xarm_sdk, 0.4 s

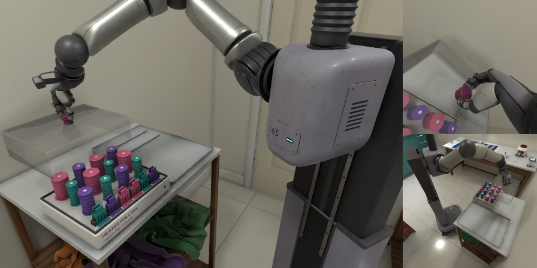R 508 -414 247, -2 0 -100, 38 -92 -1, 24, tips 13 20 104, 21 56 105, 6 57 105, -8 36 47. Base. Camera 467 337 521, -39 -80 -45, -90 44 1
arm.set_servo_cartesian([507.6, -413.9, 247.5, -179.5, 0.9, 22.5])
arm.set_gripper_position(254)
arm.move_thumb(13.1, 19.7, 104.2)
arm.move_index(20.8, 56.2, 105.3)
arm.move_middle(5.8, 56.7, 105.1)
arm.move_ring(-8.4, 35.7, 47.1)
base.move(0.0, 0.0, 0.0)

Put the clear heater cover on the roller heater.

arm.set_servo_cartesian([451.2, -325.3, 258.7, -178.3, 2.3, 22.0])
arm.set_gripper_position(98)
arm.move_thumb(15.6, 40.6, 98.1)
arm.move_index(18.9, 45.2, 102.1)
arm.move_middle(5.2, 48.0, 102.3)
arm.move_ring(-8.4, 35.3, 47.4)
base.move(-0.2, -0.1, 0.0)
